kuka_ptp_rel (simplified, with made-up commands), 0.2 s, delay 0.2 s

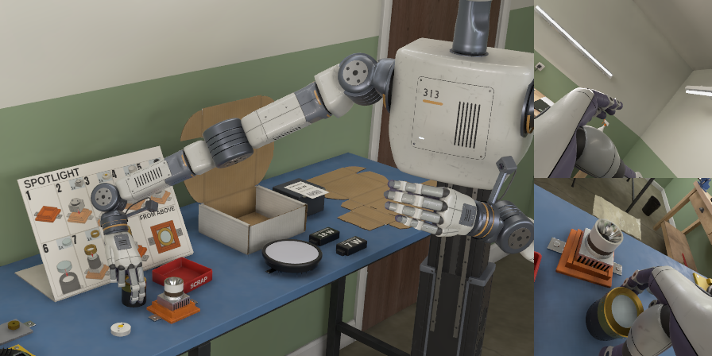R joints 28 54 -11 9 96 -82 -126, 350 -658 34, 0 0 -100, 59 81 0, 74, tips 15 2 124, 24 92 125, 6 91 125, -10 41 63, -22 40 58. L joints 30 27 -27 110 53 -13 65, 597 41 523, 22 -97 10, -89 -24 -39, 96, tips 15 12 123, 21 -106 124, 4 -106 125, -13 -107 122, -28 -104 102. Torso joints 895. Base. Camera 1896 445 1043, -84 -41 -35, -45 89 4

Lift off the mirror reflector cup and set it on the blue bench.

R: PTP_REL {A1 -6.31, A2 1.80, A3 1.61, A4 8.47, A5 3.08, A6 0.35, A7 4.57}
R: GRIP(74.1)
R: SET_ring({ring_x 0.0, ring_y -0.1, ring_z 1.1})
R: SET_little({little_x -0.4, little_y -1.1, little_z 0.8})
L: PTP_REL {A1 -0.04, A2 -0.17, A3 0.30, A4 0.25, A5 -0.20, A6 -0.40, A7 0.12}
SET_torso({t1 -1.4})
